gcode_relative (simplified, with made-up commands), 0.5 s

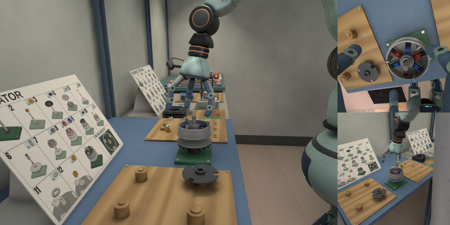R 398 154 158, 13 21 -97, -53 -81 -25, 114, tips 0 -65 147, 56 32 147, -56 32 147. Base. Camera 97 789 342, 48 -83 -27, -87 -49 -4

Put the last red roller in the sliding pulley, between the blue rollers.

G91 G1 X-5.1 Y-7.8 Z3.1 A-5.4 B3.5 C0.2 S118.2
